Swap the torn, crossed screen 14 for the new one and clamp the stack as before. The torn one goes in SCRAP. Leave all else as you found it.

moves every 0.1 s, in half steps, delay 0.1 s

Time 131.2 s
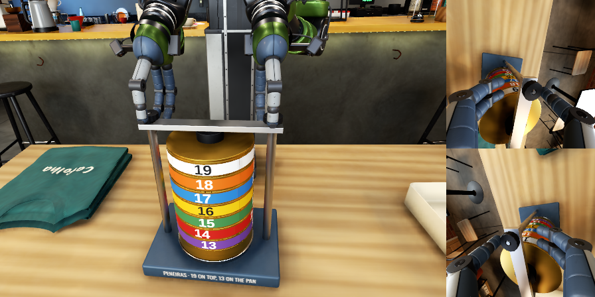C529 R467550371493593465519536592057t500460646i512534647m488534646e454534486 L517550365499593464497464407057t500540646i512466646m488466647e558534473

R490498518t500508499 L490498518t500491499
R492498520t500509499 L492498520t500490499
R496498520t500510498 L496498522
R498498522t500511498 L500498522t500489498
R502498522 L502498522t500488498
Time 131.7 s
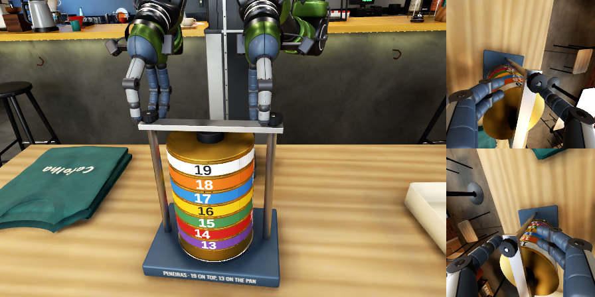C529 R464550373493593465519536591056t500461646i512534647m488534646e453534488 L514550367499593464497464407057t500539646i512466646m488466647e558534474

R506498522t500511498 L506498522
R510498522 L510498524t500488498
R512498522t500512498 L514500524t500488498
R514498522 L516500522
R518496522t500512499 L520498520
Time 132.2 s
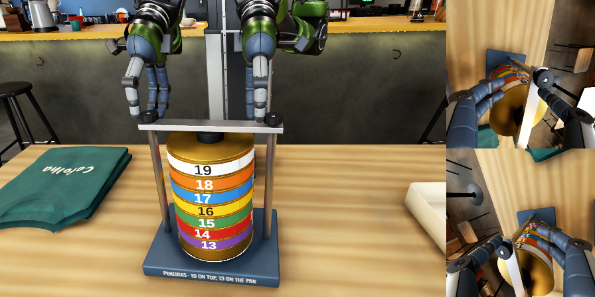C529 R463550376492593465520536591055t500463645i512534647m488534646e453535491 L513550370498593464496464407051t500534645i512466646m488466647e559534476

R520498514 L520498512
R518500508t500501500 L516502508t500505501
R514502504t500493501 L512502504t500508502
R512500504t500491501 L510500504t500508502
R512498504t500490501 L512498504t500509502
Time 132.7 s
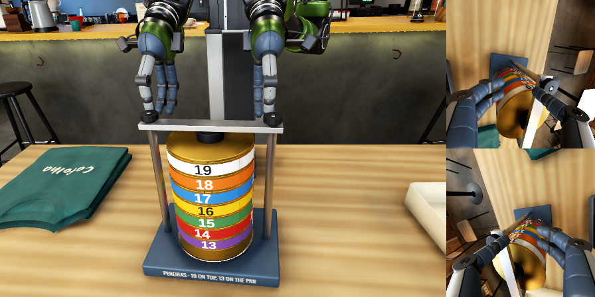C529 R467550379493593465519536591044t500473644i512534647m488534646e453535493 L518550373499593464497464407045t500527644i512466646m488466647e561535479

R514498502t500490501 L516498502t500510501
R518498498t500490501 L518500498t500510501
R518498496t500490502 L518500494t500511501
R518498492t500489502 L518500492t500511501
R516498488t500489502 L516500488t500512501
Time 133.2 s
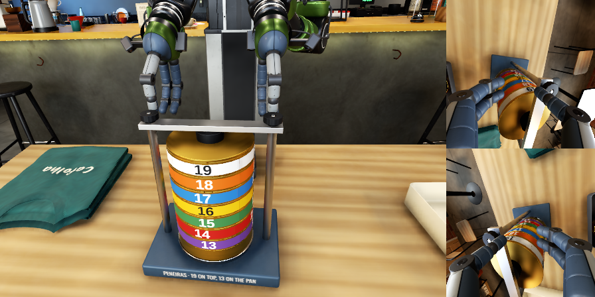C529 R469550380493593465520536591049t500469645i512534647m488534646e453535492 L520550374499593464497464407048t500531645i512466646m488466647e561535480

R516500484t500489501 L516500486
R514500480t500488501 L514502482t500513501
R512500478t500487501 L514502478t500514501
R510500476t500486501 L512502476t500516501
R510500472t500484501 L510502472t500518501
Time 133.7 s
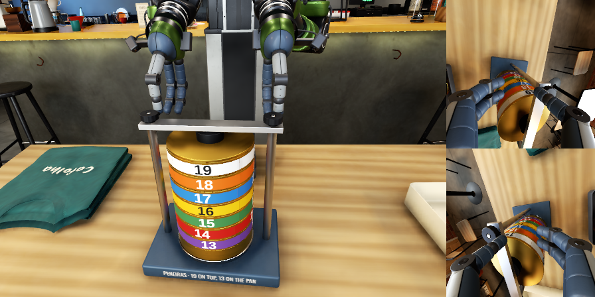C529 R471550379492593465520536591047t500470645i512534647m488534646e453535490 L522550373499593464496464407047t500530645i512466646m488466647e561535480

R510500470t500482501 L510502470t500520501
R504504492502500500500t500481501 L504504492500500500500t500521501
R498504498t500480501 Lt500523501
Rt500480501 Lt500524501
Rt500481501 Lt500523501
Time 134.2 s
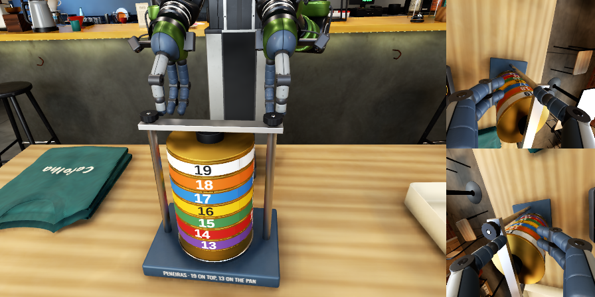C529 R473550379493594465520535591050t500467645i512534647m488534646e454535489 L523550373498593464496464407048t500531644i512466646m488466647e562535480

Lt500523501
Rt500482500
Lt500522500
Lt500522500
hold
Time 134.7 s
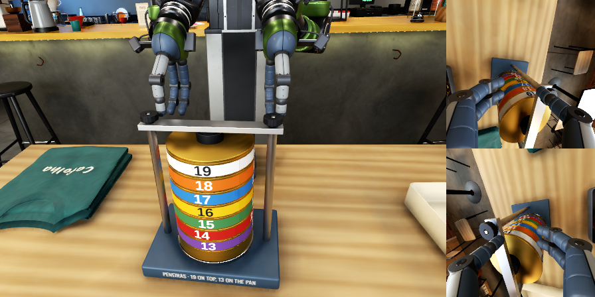C529 R473550379493594466520535592053t500464646i512534647m488534646e454535490 L523550373498593464496464407052t500535646i512466646m488466647e562535480

hold
hold
Rt500485500
R494498492 L500498490t500519499
R500490500t500486500 L498494500500498500500
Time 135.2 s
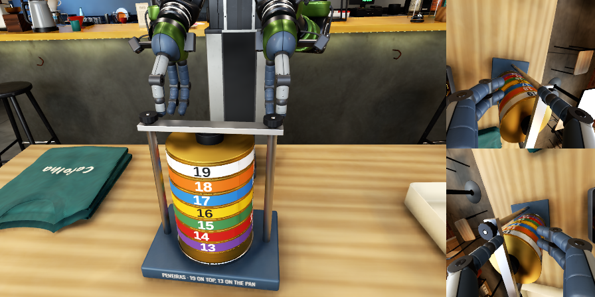C529 R473550379493594466519535592054t500463646i512534647m488534646e454535489 L523550373498593464496464407055t500537646i512466646m488466647e562535480

R504480506 L494484512t500515499
R502460508498502500500t500489500 L492464512t500510499
R490446510t500486498i500508500m500508500 L500444506t500516497i500490500m500490500
R466442519500504500500t500491499i500516500m500517500 L528444498500496500500t500513498i500481500m500481500
R440448527500508500500t500489500i500523500m500524500 L564456491500490500500t500511500i500474500m500474500
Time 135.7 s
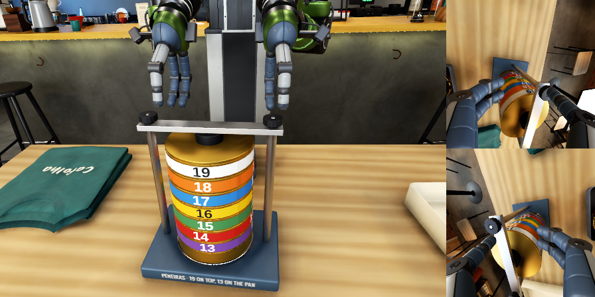C529 R473545379492594465520535591069t500449646i512536647m488535646e454534489 L523545374499593464497464407074t500555645i512464646m488464647e561535480

R417456535500512500500t500486501i500526500m500526500 L594470485500484500500t500512502i500473500m500473500
R405460538500512500500t500483501i500521501m500525500 L608480478500482500500t500511502i500481501m500478500
R397464540500514502500t500487500i500515500 L600486478500484500500t500508500i500486499m500486499
R397466538500514502500i500509499 L580490483500488500500t500504500
R409470535500512502500i500505499 L546492491
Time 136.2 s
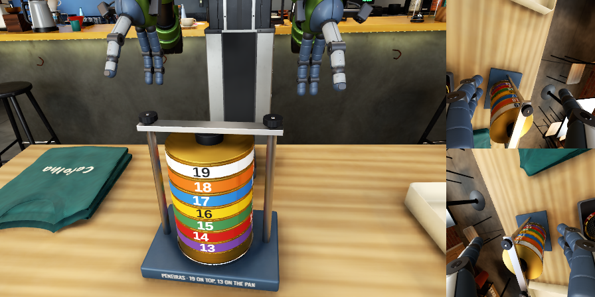C529 R455535386490594466527535589126t500427646i512569648m488572647e452535493 L542539370502594465507465407126t500574646i512429647m488428647e561535478

R428476529500508500500 L520496498
R458484519
hold
hold
hold
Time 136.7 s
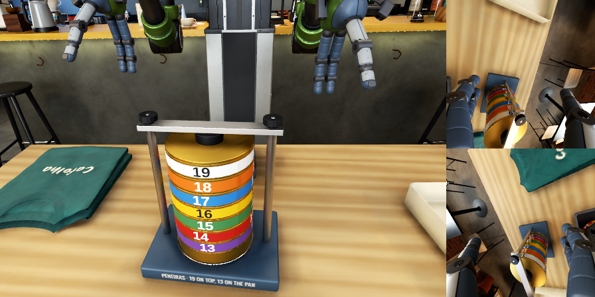C529 R441530391488594467532535588126t500425646i512574647m488574647e452535496 L547538368503594465509465407126t500575646i512426646m488426647e561535478

hold
R500500502
R498500504 L498498504
hold
R498498504 L498498504
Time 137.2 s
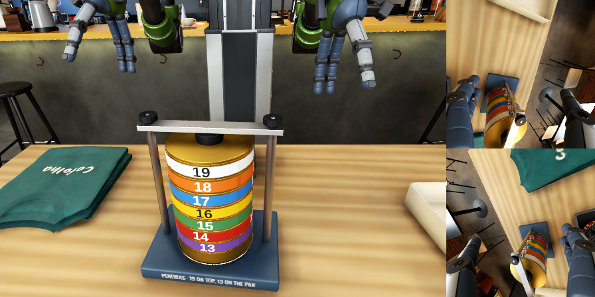C529 R441531391488594467532535588126t500425646i512574647m488574647e452535496 L547538369503594465509465407126t500575646i512426646m488426647e561535478

hold
hold
L500498502
hold
hold
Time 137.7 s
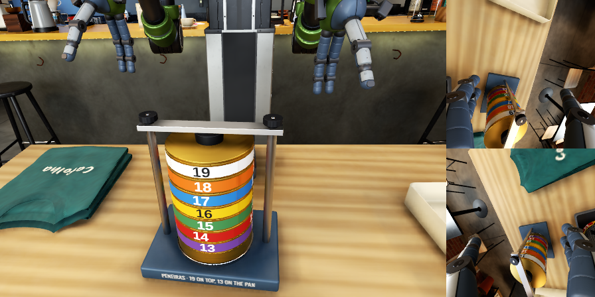C529 R441530391488594467532535588126t500425646i512574647m488574647e452535496 L547538369503594465509465407126t500575646i512426646m488426647e561535478

hold
hold
hold
hold
hold
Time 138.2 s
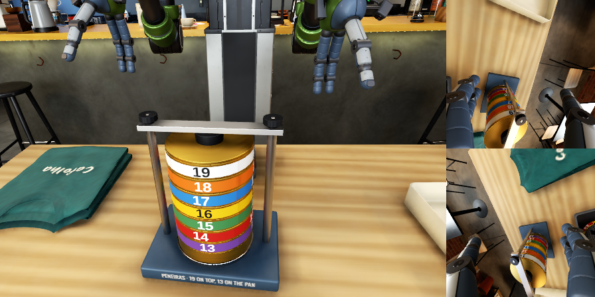C529 R441530391488594467532535588126t500425646i512574647m488574647e452535496 L547538369503594465509465407126t500575646i512426646m488426647e561535478

done
